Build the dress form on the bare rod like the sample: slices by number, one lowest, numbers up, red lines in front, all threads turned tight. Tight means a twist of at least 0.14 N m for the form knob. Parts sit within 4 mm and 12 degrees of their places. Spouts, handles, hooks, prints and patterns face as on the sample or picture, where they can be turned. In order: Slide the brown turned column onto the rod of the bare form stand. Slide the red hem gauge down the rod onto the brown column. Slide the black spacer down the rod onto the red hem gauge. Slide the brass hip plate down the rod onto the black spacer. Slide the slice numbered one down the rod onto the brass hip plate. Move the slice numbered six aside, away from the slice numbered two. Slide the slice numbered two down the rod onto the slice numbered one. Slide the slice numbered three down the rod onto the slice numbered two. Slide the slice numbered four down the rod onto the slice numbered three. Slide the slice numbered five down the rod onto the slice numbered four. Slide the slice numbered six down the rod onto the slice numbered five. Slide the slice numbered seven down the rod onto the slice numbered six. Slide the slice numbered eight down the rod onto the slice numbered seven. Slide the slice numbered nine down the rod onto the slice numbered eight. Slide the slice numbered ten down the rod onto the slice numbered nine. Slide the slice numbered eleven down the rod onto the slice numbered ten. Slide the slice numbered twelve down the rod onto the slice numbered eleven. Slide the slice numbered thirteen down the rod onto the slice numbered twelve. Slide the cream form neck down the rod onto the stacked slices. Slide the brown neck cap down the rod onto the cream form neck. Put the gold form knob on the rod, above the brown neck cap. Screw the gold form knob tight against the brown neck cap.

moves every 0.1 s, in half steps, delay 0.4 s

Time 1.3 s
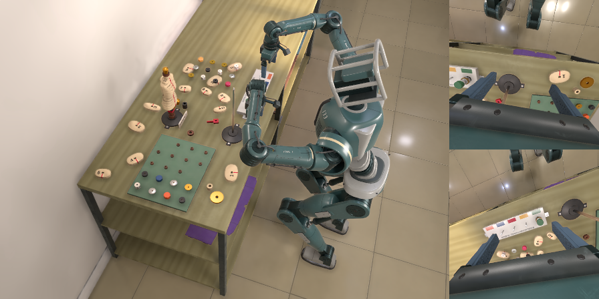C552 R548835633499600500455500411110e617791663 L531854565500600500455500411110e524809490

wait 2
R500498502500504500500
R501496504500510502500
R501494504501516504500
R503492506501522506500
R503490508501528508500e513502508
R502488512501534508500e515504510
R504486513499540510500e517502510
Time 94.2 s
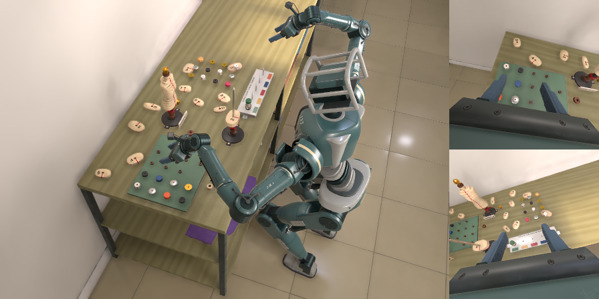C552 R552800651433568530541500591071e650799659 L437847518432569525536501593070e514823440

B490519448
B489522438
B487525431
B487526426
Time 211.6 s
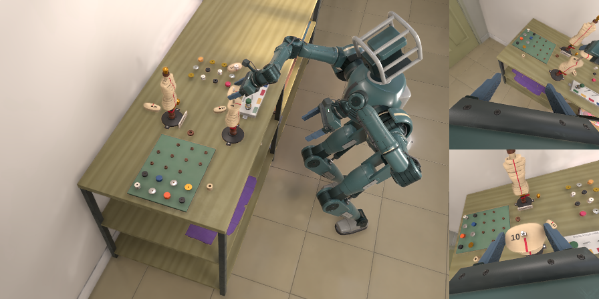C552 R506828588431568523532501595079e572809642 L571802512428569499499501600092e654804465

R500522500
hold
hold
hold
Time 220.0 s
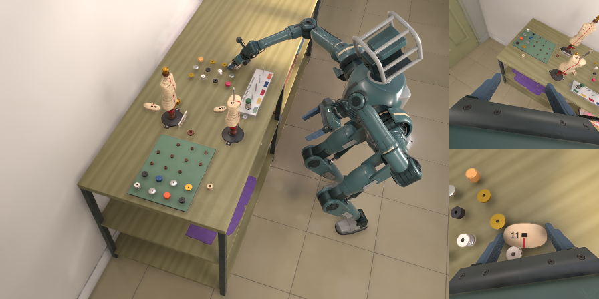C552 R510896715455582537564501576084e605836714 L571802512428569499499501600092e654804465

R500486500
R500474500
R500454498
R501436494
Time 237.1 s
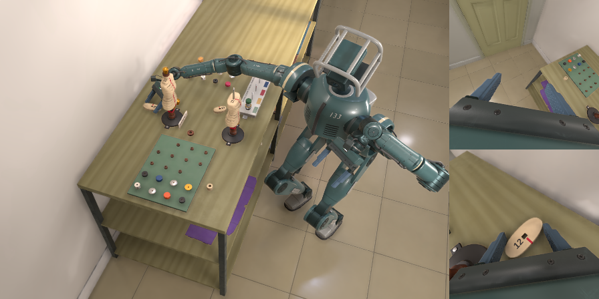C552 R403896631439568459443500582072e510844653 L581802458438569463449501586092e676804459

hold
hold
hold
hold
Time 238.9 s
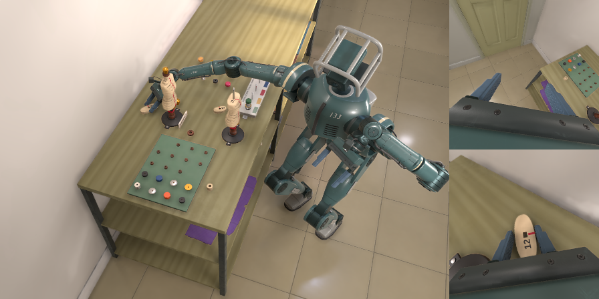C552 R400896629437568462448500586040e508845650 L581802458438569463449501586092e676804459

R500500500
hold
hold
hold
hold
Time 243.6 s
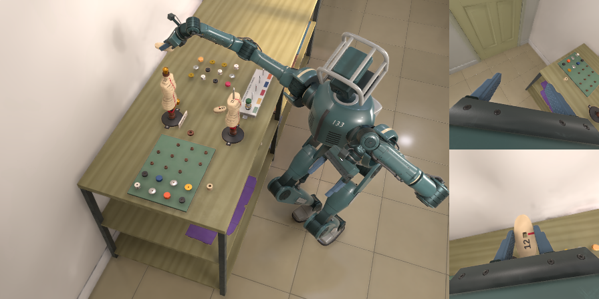C552 R426817655430567525534501594039e524823655 L574802449435569468456501590092e670804444

B515530471
B515532470
B516533469
B516534467
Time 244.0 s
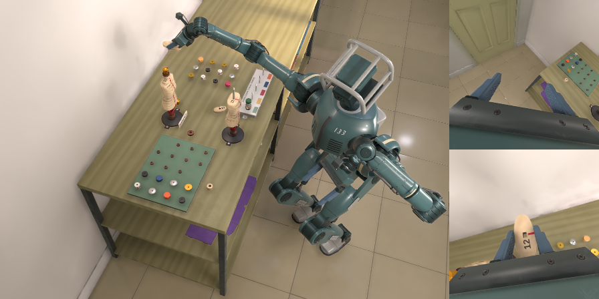C552 R435817657433567530541501591039e532823651 L568802441433569473463501593092e663804430

B517535466
B518536465
B518537464
B519538463
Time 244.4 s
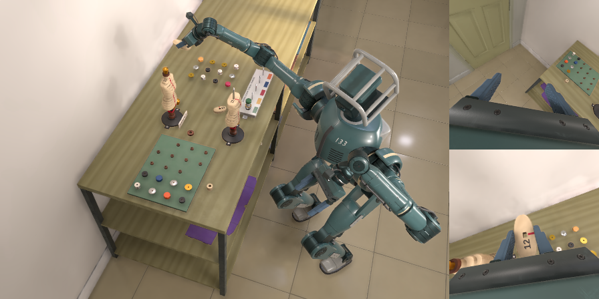C552 R447817659435567536549501587039e543823644 L559802432431569479472501596092e653804412

B519539462
B519540462
B519540462
B520540461
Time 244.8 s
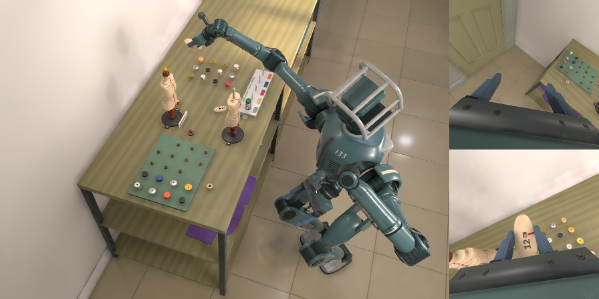C552 R460817661440567543558500581039e554823635 L548802423429569486482501598092e640804393

B520540461
B520541461
B520541461
B520540461
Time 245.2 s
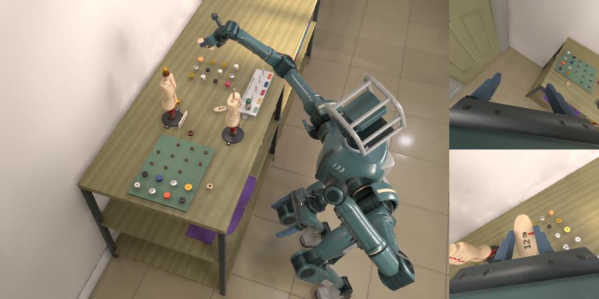C552 R475817660445567549567501574039e565823625 L535802414428569495493501600092e623804374

B519540461
B519539462
B519539463
B519539463
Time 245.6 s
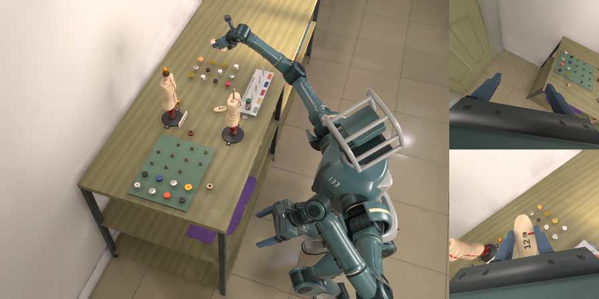C552 R490817658451567555575501566039e575823612 L521802406428569503505501600092e603804357

B518538463
B518536464
B517535466
B517535467
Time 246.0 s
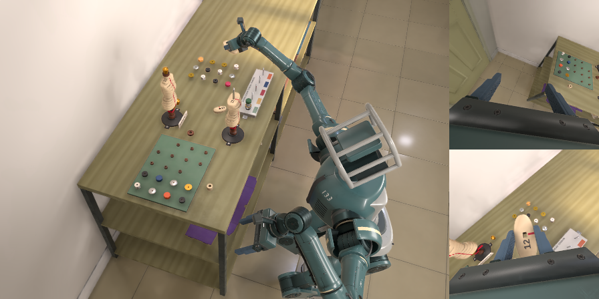C552 R504817654458567560582501557039e584823599 L506802401429569511516501599092e582804342

B516534468
B515532469
B515530471
B514529472
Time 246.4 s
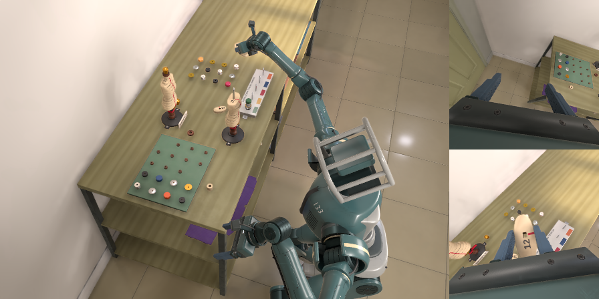C552 R517817650464567565588501548039e590823586 L492802397430569519527501596092e561804331

B513528474
B512526475
B511524477
B510522479
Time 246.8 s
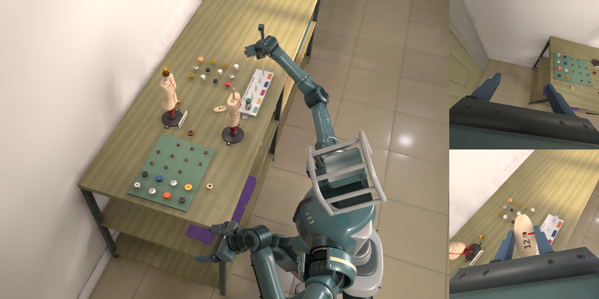C552 R527817644470567568592501540039e595823574 L480802395432569525535501594092e542804323

B510520481
B509518483
B507516484
B506514486
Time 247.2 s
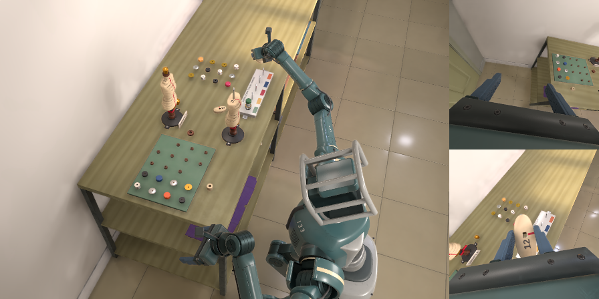C552 R535817639475567570594500533039e598823564 L470802395434569530542501591092e526804317

B505512489
B505510491
B504507493
B502505495
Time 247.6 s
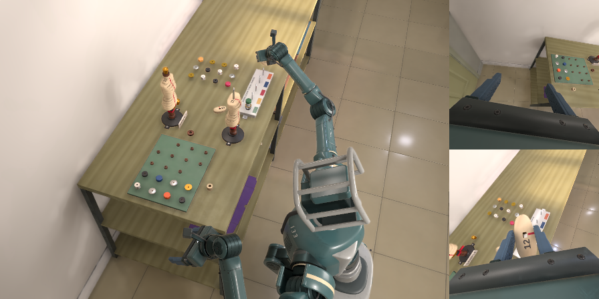C552 R541817636479567571596500528039e599823557 L463802395436569533546501589092e515804314

hold
hold
hold
hold
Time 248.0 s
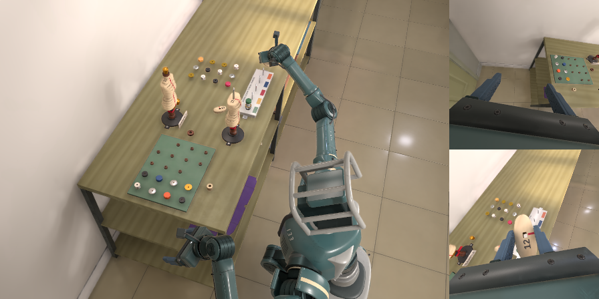C552 R543817634481567571597500526039e600823553 L459802395437569535549501587092e509804313

hold
R477496473500510500500
R452490446500520500500
R434484429500526500500
R429482424500528500500
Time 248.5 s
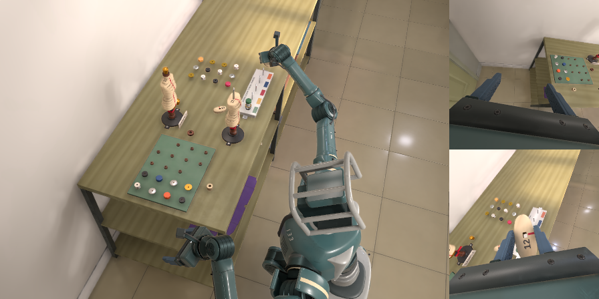C552 R544817634481567571597500526039e600823553 L459802395437569535549501587092e508804313

R427484422500530500500
R429486420500530500500
R430488417498530500500e426460482
R432490417498532500500e425450474
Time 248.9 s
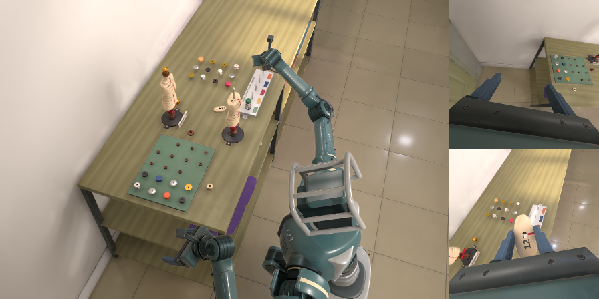C552 R535815624489567573599501514039e595822553 L459802395437569535549501587092e508804313

R437492421500532500500e427448469
R444498430500528500500e438452466
R458512446500524500500e451468472
R472524464500518500500e468482482
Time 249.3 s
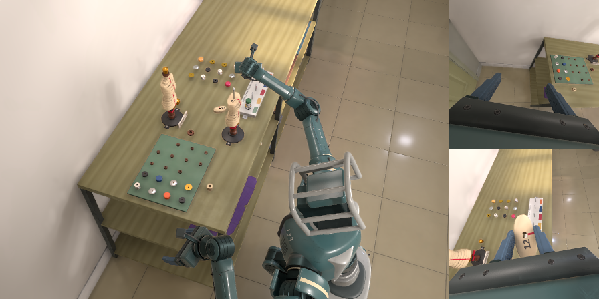C552 R520813607505568573600501492039e579815551 L459802395437569535549501587092e508804313

R488532482498510500500e491492493
R497528494
R500518500
hold
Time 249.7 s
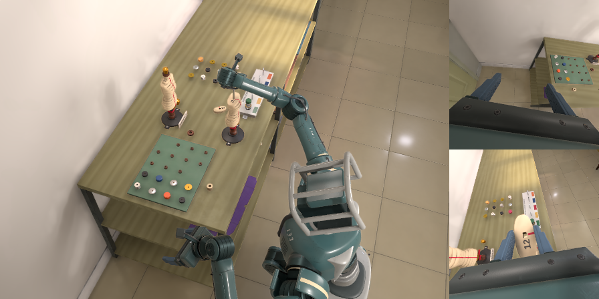C552 R509812592521567571596501471039e566806544 L459802395437569535549501587092e508804313

hold
hold
hold
hold
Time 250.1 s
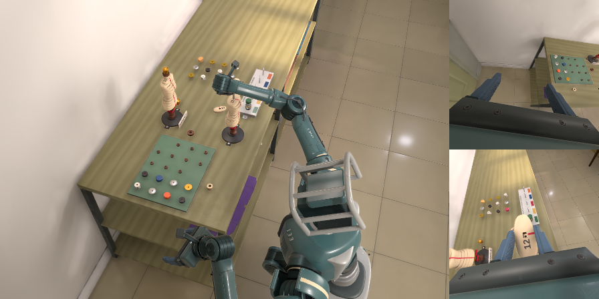C552 R507818589524568569594501467039e565805543 L459802395437569535549501587092e508804313

R500502502e502492498
R500504502e502492498
R500506500e504494499
R500510500e504498501
R502512500
R500514500
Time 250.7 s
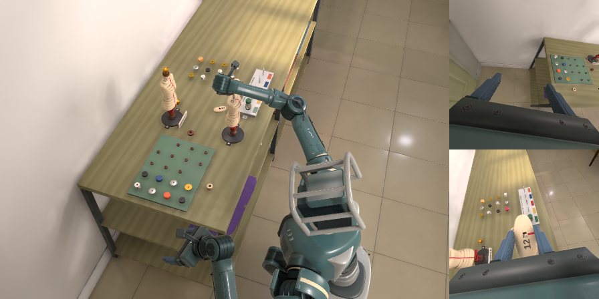C552 R507818590524568569594501467039e565805543 L459802395437569535549501587092e508804313

R500512500
R500506500
R500502500
hold
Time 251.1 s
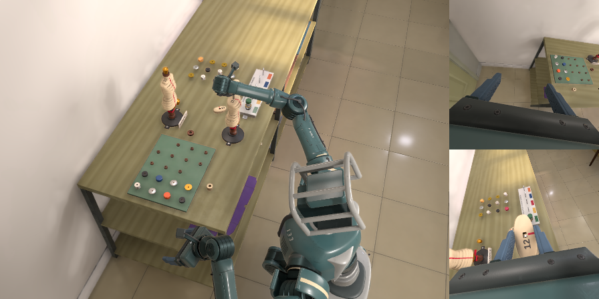C552 R507820590524568569594501467039e566805543 L459802395437569535549501587092e508804313

hold
hold
hold
hold
R500498500
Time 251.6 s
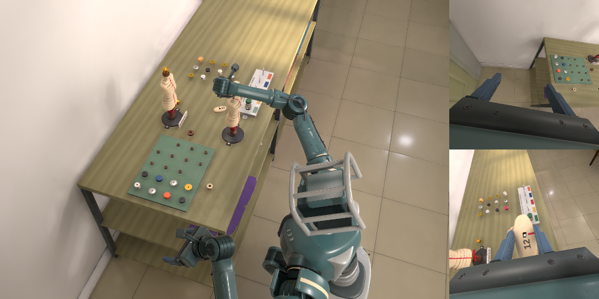C552 R507822590524568569594501467039e566805544 L459802395437569535549501587092e508804313

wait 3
R500504500
R498510498
R500524500
R500538500
R500544500
R500542500
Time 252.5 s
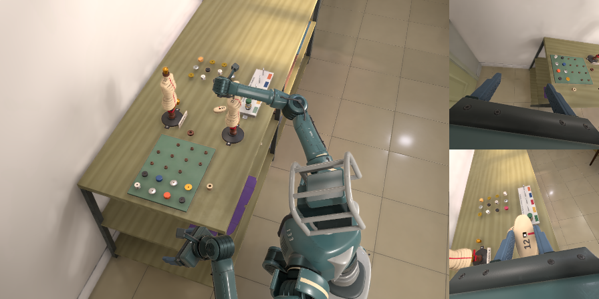C552 R507822590524568569594501467039e566805544 L459802395437569535549501587092e508804313

R500532500
R500522500
R500510500
hold
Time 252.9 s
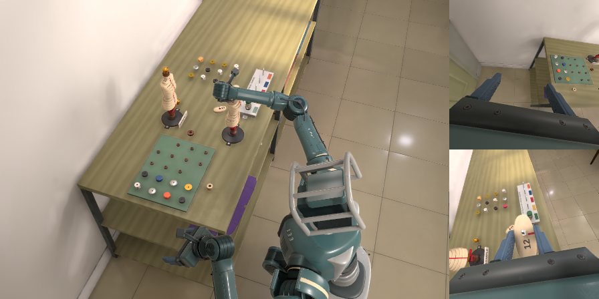C552 R507829589524568569594501467039e567808545 L459802395437569535549501587092e508804313

R500500500
hold
R500500500500500500513
hold
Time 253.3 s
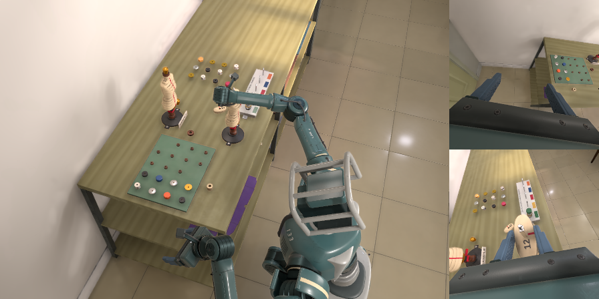C552 R507834590524568569594501467039e568811546 L459802395437569535549501587092e508804313

hold
hold
hold
hold
R493484479500500500529
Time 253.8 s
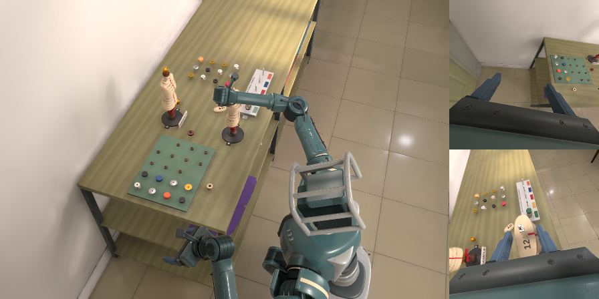C552 R507834590524568569594501467052e568811546 L459802395437569535549501587092e508804313

R483466458e486464482
R477452443500498500500e483446474
R479450445500494500500e489446472
R483466462500482500500e508462485
R486480480500470500500e526482499
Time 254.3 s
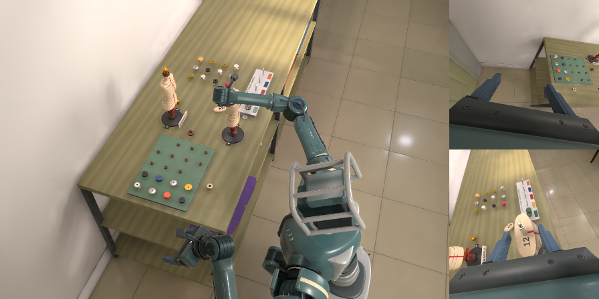C552 R506832587523568569594501467061e568810546 L459802395437569535549501587092e508804313

R487490490500464500500e533496510
R485492492500464500500
R485492490500464500500
R485490488500464500500
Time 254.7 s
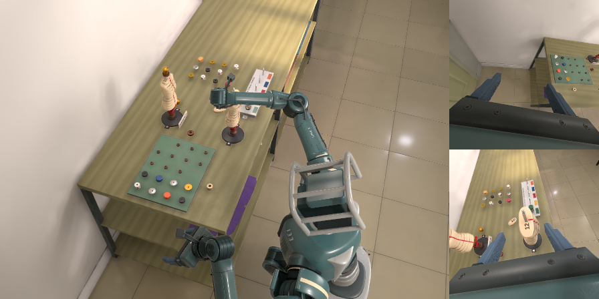C552 R502823577517568572597501476081e566800541 L459802394437569535549501587092e508804313

R483490488500462500500
R483490488500464500500
R483490488500464500500
R484490486500464500500
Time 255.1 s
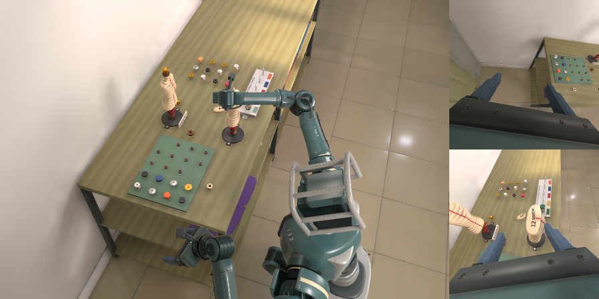C552 R499821575497568574600501503081e573800544 L459802395437569535549501587092e508804313

R483492488498464500500
R482492486498462502500
R482492486500462500500
R481492488500464500500
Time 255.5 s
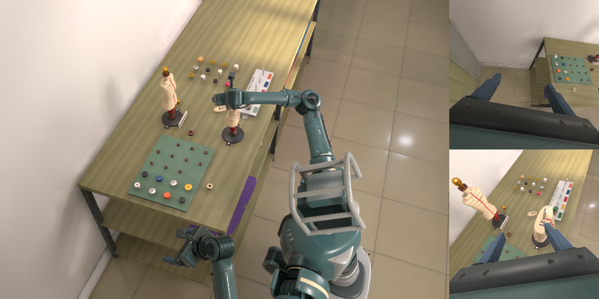C552 R495819572478567571596500530081e579801546 L459802395437569535549501587092e508804313

R482492486500464500500
R484494486500464500500
R484494486500464500500
R481494488500464500500
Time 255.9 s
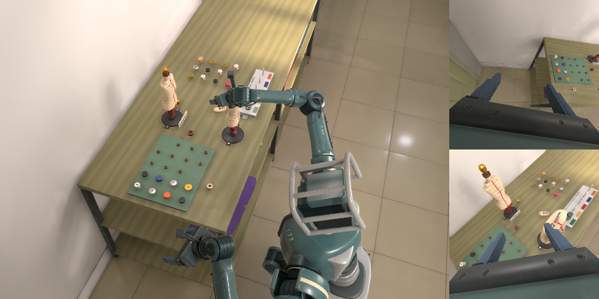C552 R492817569460568562584500555081e584804548 L459802395437569535549501587092e508804313

R482492486500464500500
R482492486500464500500
R482492484500464502500
R482492484500462500500
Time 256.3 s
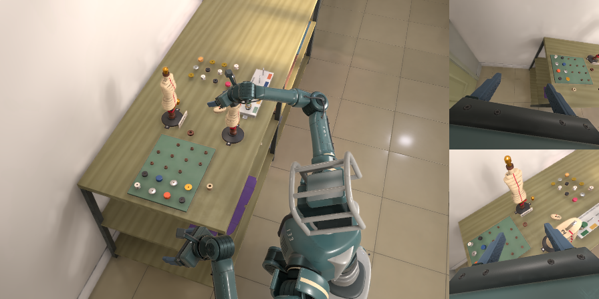C552 R488815566445568549566500575081e587807549 L459802395437569535549501587092e508804313

R484492484500462500500
R484492484500464500500
R486492484500464500500
R486492484500466500500
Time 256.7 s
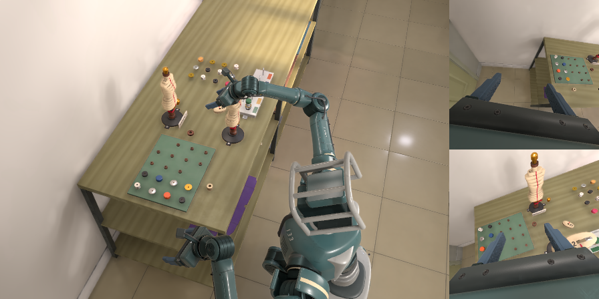C552 R484814562434567532544500590081e588809550 L459802395437569535549501587092e508804313

R491496489500478500500
hold
hold
hold
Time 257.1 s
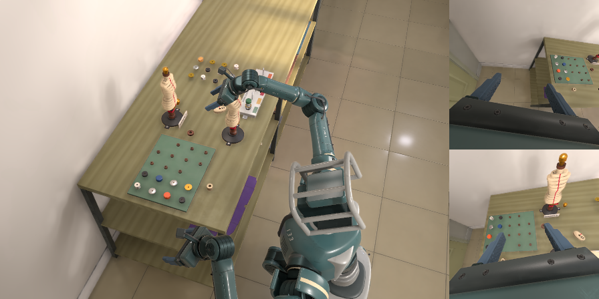C552 R481812559428568514518500598081e588810550 L459802395437569535549501587092e508804313

hold
B500498501
B500495501
B500492502
B500489503
B500487504
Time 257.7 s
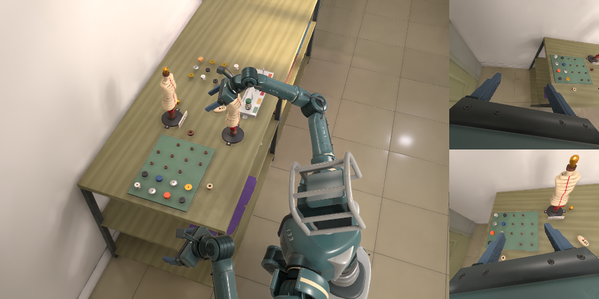C552 R480812558427568509512500599081e587811550 L459802395437569535549501587092e508804313

B500485504
B500483505
B500480505
B500477506
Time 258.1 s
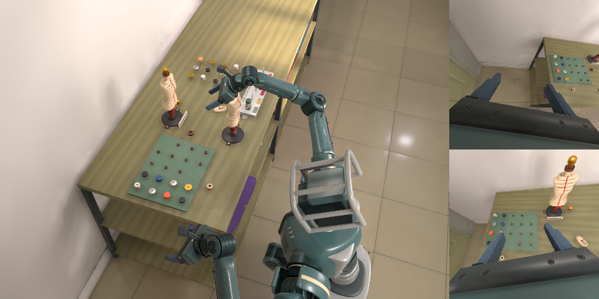C552 R480812560427568509512500599081e587811553 L460802397436569535548501588092e510804315

B500475507
B500474507
B500472507
B500470508
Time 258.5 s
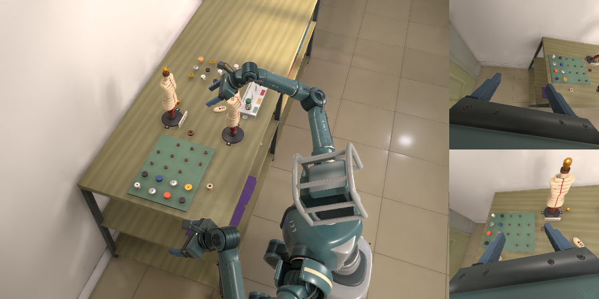C552 R481812565427568508510500599081e588811560 L463802402436569534547501588092e514804321

B500468509
B500466509
B500465510
B500464510
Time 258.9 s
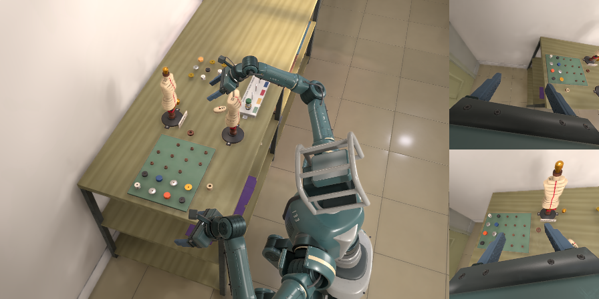C552 R481812574427568506508500600081e588811571 L467802410435569532545501589092e519804330

B501463510
B501462510
B500461511
B500460511
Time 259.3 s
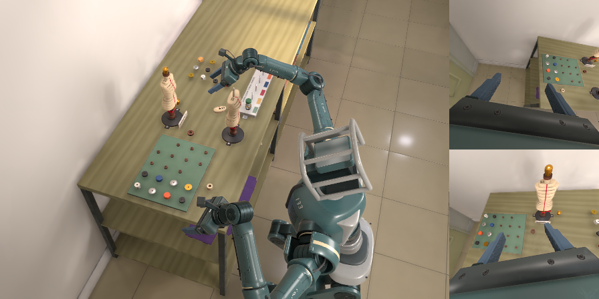C552 R482812585426568504506500600081e589811584 L472802420434569531543501590092e526804342

B500459511
B500459511
R500500500 B500459511
B500460511
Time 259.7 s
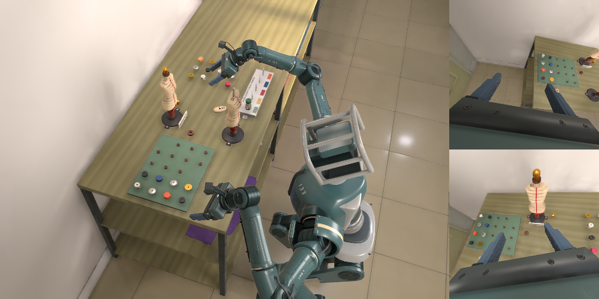C552 R482812597426568502502500600081e589811600 L477802432433569528540501592092e534804355

B501460511
B501460511
B500460511
B500461511
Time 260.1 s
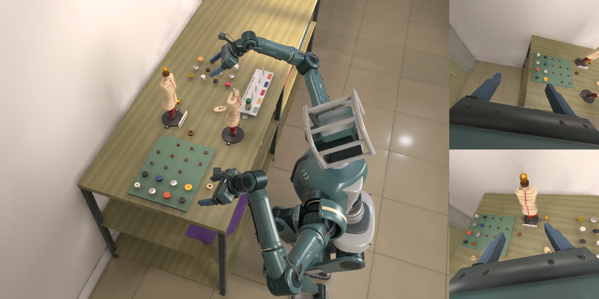C552 R482812610426568500499500600081e588811616 L483802445433569526537501593092e542804370

B500461511
B500462510
B500464510
B500465510
